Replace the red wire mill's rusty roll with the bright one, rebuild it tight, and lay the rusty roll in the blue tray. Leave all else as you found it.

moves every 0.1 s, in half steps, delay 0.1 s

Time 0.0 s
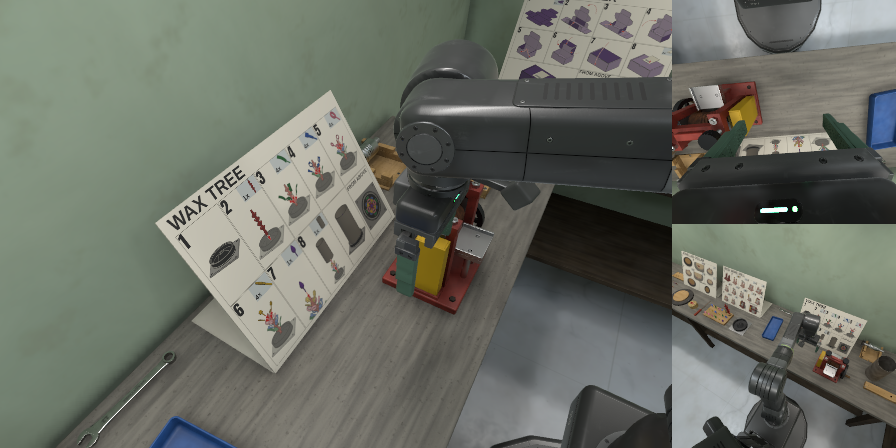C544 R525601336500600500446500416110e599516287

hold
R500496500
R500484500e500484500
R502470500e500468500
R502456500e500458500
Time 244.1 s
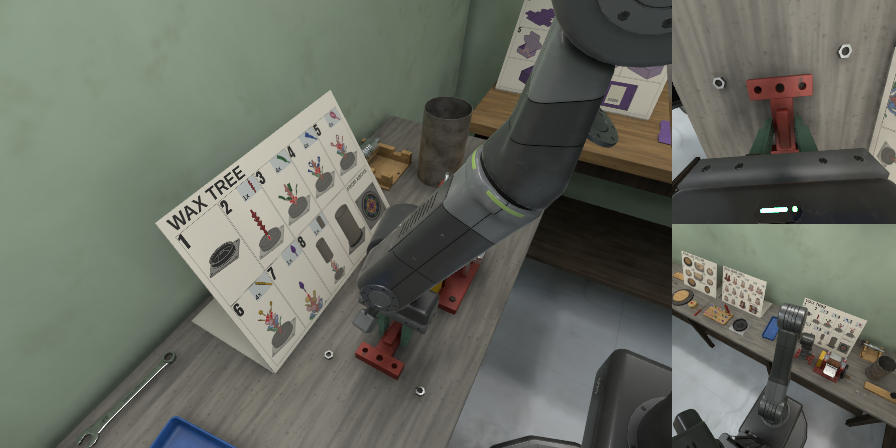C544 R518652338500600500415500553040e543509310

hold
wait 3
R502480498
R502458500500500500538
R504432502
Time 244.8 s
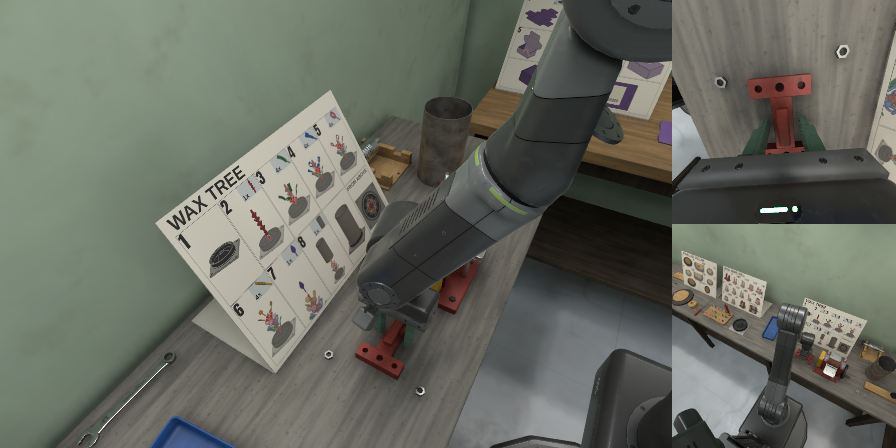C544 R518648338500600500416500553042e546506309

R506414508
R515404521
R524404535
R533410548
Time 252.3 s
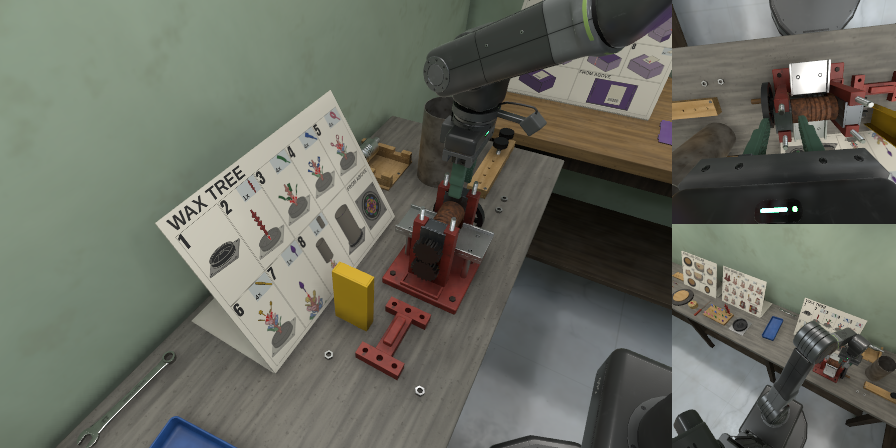C544 R550617389500600499446499416040e576498325

R500518498
R500504496
hold
hold
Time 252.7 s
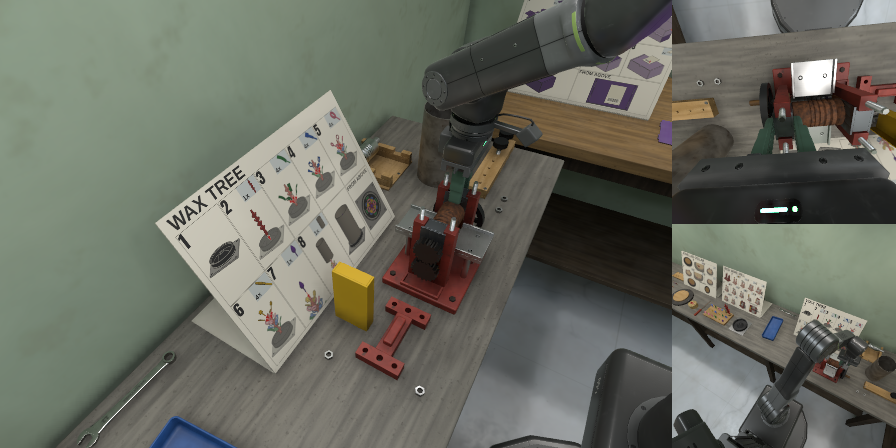C544 R550619389500600500447500415026e576498326

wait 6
R500496498
hold
hold
hold
R502478498
R502458498
R502442496
R502436496
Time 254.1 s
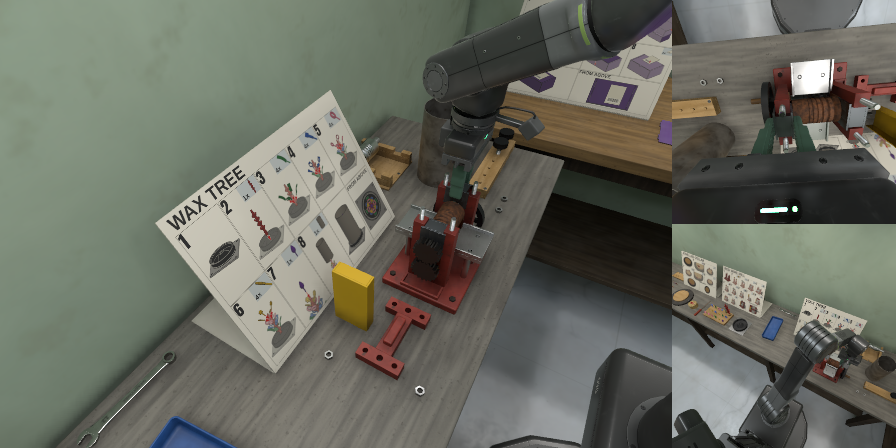C544 R550614389500600500447500415026e578496322

R500434498
R500438500
R497452512
R492468530
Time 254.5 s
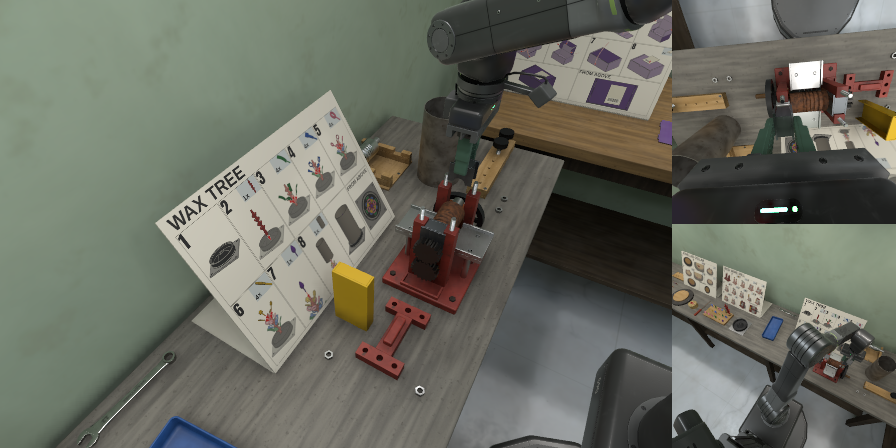C544 R550601390500600500447500415026e582494318

R483492557
R478516577
R476544581
R478562575
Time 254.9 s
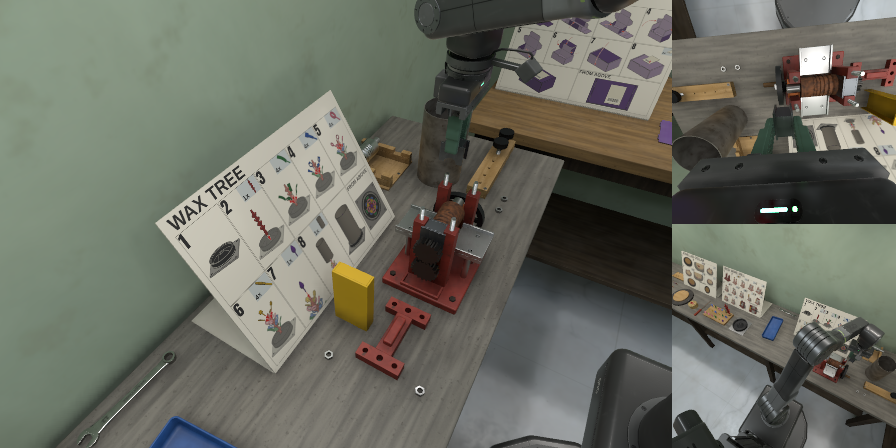C544 R546601403500600499447500415026e575500330

R481578563
R485588551
R490596537
R493600526
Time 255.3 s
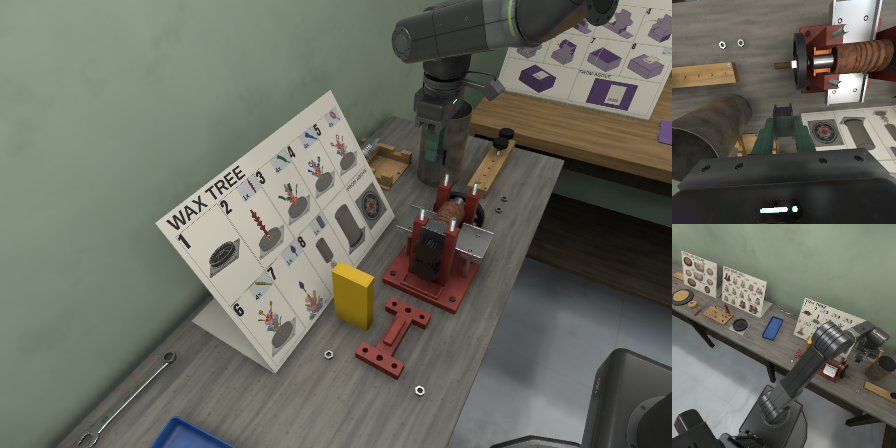C544 R542619416500600499447499415026e568512345

R495596514
R496588506
R500566502
R500546500
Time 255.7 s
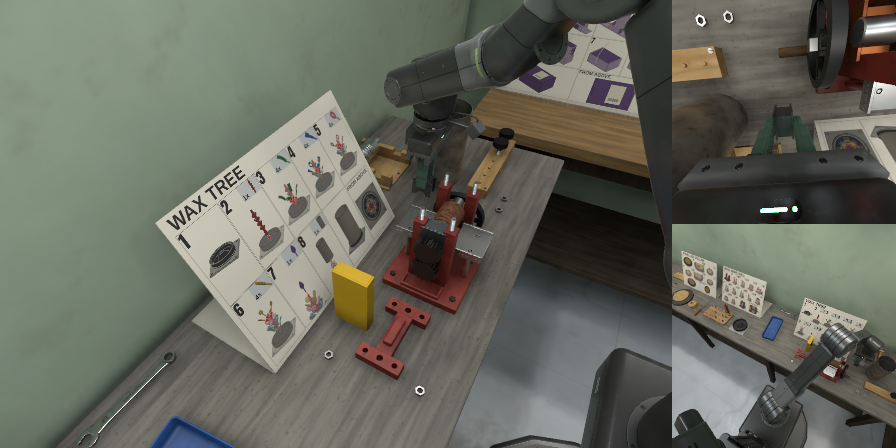C544 R541640420500600500447500415026e563522353

R500530498
R500524496
hold
R502500498
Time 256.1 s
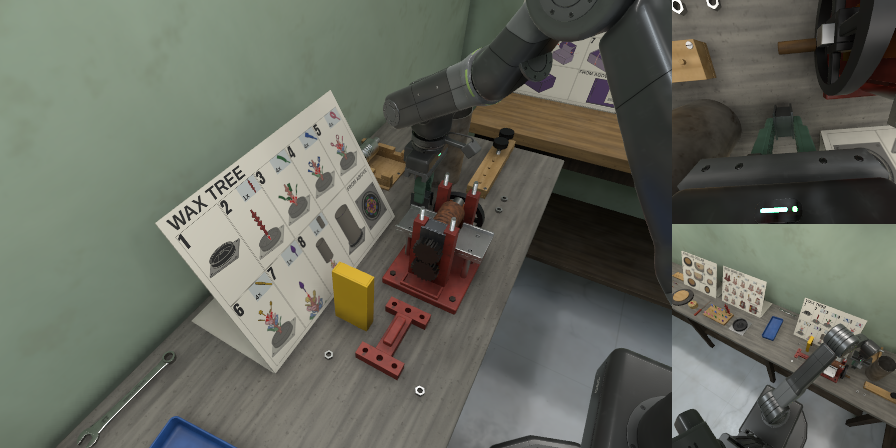C544 R541647420500600500447500415026e561524355

hold
hold
R500498498500500500514
hold
hold
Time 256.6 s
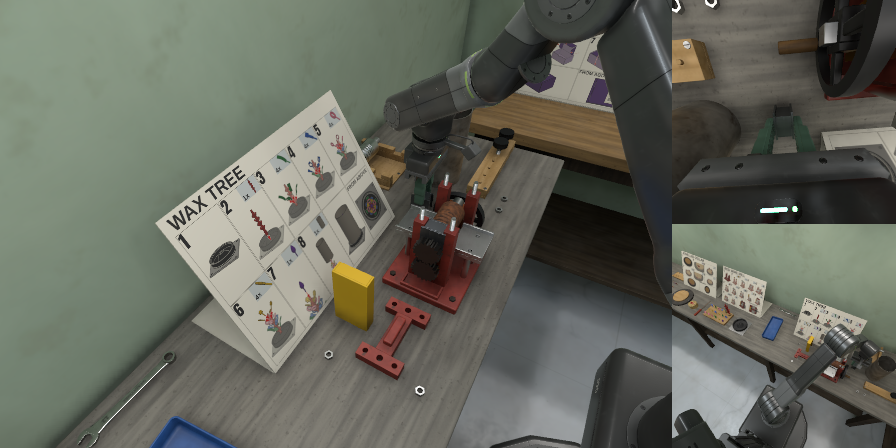C544 R541647420500600500447500415026e561525355

hold
hold
hold
R500482496
R500460496
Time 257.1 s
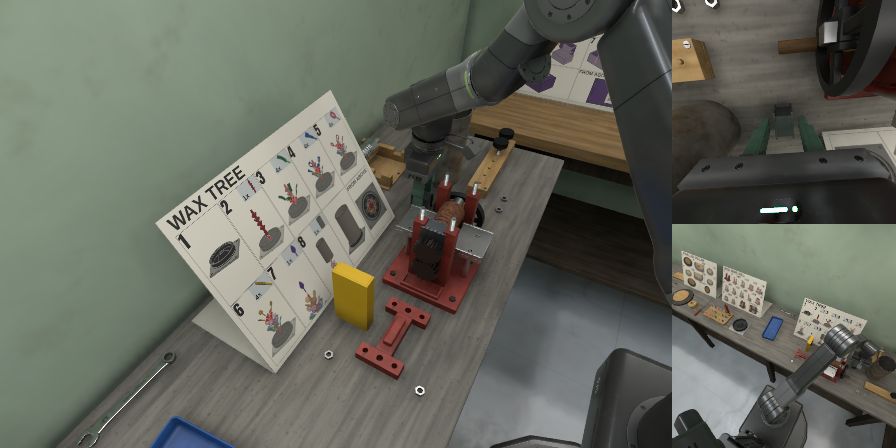C544 R541646420500600500447500415040e562524355

R500434492
R499414488
R499404476
R498402464
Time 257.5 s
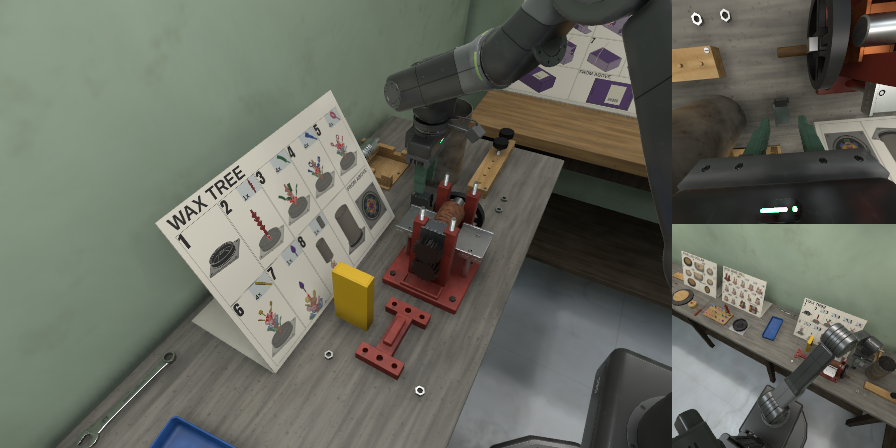C544 R541634419500600500447500415040e564518350

R495406448
R495414436
R494428422
R493442410
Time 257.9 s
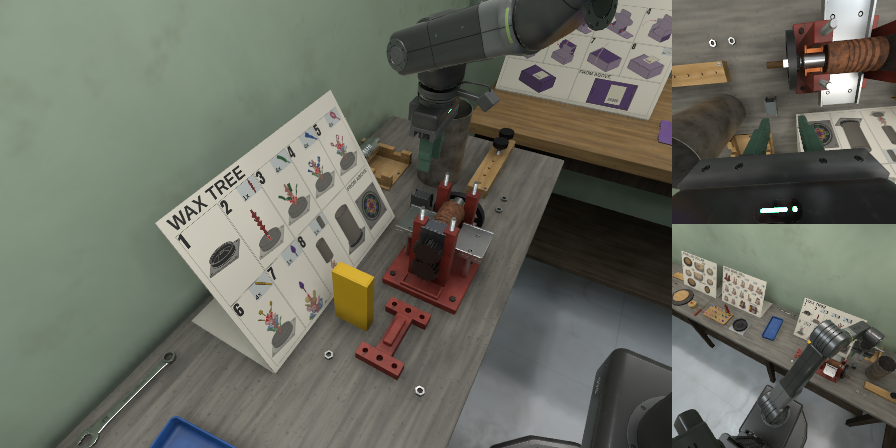C544 R539612407500600500447500416040e571503332

R491456402
R491470398
R491488396
R493506396
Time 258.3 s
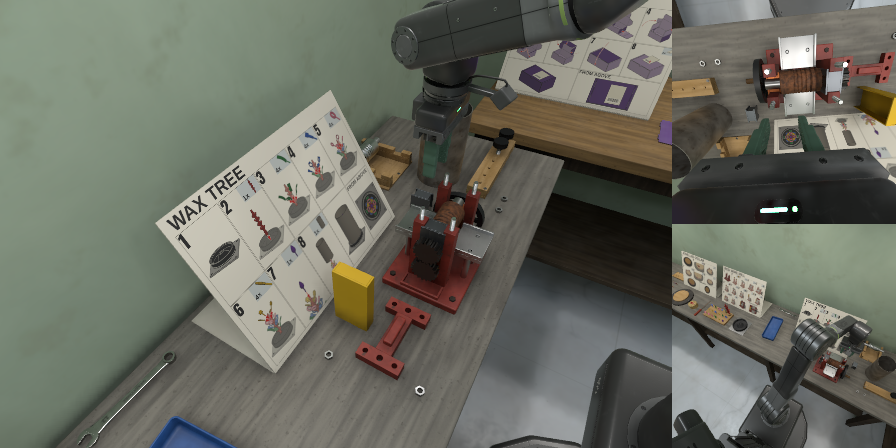C544 R538604386500600500447500415040e576495316

R493524410
R494538428
R496546454
R499548476
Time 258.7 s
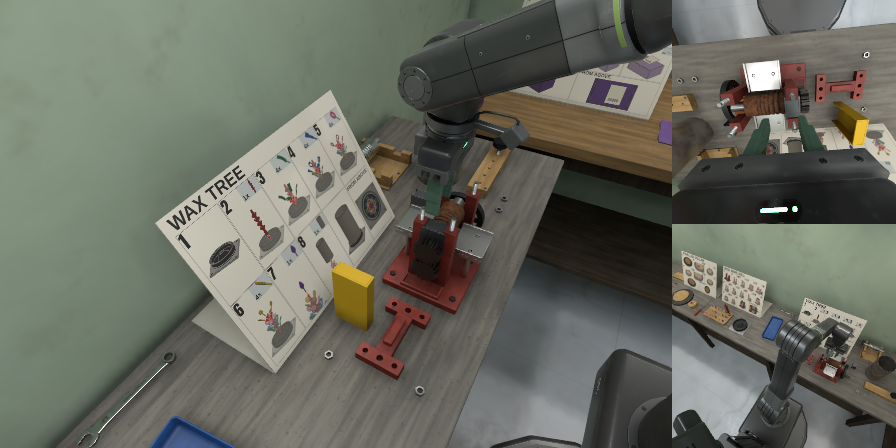C544 R536609370500600500446500416040e577493310

R502542492
R502532498
R502518498
hold
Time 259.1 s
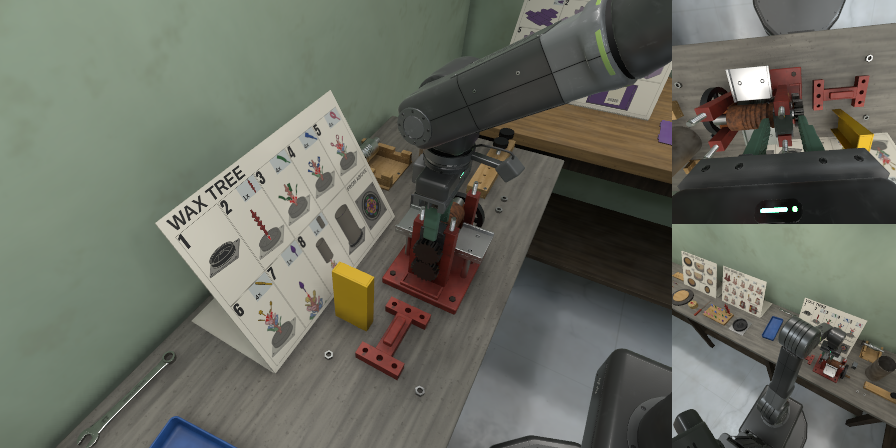C544 R536619367500600500447500416040e573495313

hold
R500498500500500500475
hold
hold
